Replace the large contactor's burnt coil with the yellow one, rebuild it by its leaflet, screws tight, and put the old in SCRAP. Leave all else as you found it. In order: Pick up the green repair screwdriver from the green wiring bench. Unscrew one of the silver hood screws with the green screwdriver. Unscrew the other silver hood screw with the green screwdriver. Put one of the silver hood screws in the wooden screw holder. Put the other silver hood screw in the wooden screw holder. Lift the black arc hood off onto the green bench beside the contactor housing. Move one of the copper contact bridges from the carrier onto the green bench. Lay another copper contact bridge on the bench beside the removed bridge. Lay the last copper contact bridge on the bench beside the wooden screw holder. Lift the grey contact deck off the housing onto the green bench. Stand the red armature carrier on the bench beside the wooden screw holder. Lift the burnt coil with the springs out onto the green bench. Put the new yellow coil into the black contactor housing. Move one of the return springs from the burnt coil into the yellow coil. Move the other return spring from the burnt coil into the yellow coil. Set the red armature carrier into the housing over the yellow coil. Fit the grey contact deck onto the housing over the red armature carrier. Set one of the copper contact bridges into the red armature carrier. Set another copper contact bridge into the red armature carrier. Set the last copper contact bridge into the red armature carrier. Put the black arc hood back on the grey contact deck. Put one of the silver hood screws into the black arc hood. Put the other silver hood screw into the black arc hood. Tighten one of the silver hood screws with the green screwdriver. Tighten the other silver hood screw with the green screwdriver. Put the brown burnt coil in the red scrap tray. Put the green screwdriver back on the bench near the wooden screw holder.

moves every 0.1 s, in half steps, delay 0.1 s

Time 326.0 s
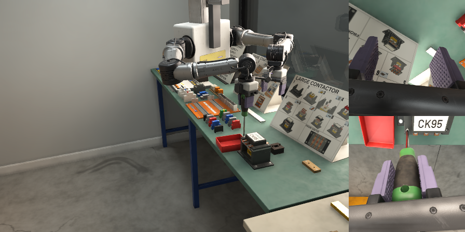C524 R563630558500600500544500410032e485593580 L601629588496600496430500571075e634588665

R498488504500450500500
R496494503500404500500
R495498502500384500500
R495500502500380500500e496494500
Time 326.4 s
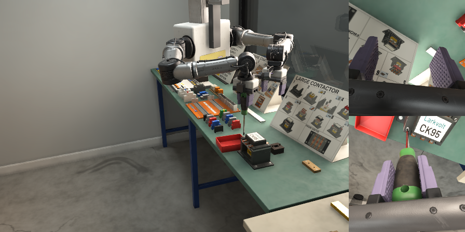C524 R562629558500600500586500449032e484593580 L600629588496600496430500571075e634588665

R493500501502380501500
R494500499502380501500
R495500497500380500500
R495498497500380500500e496496500
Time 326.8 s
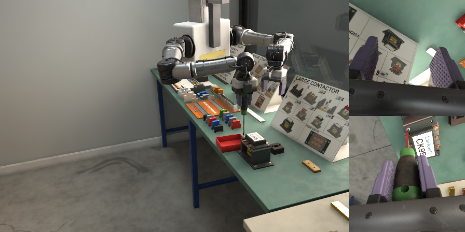C524 R560629558500600500589500545032e483593581 L600629588496600496430500571075e634588665

R496498495500378500500
R498500495500378500500
R499500493500380500500e503494499
R499500493500380500500
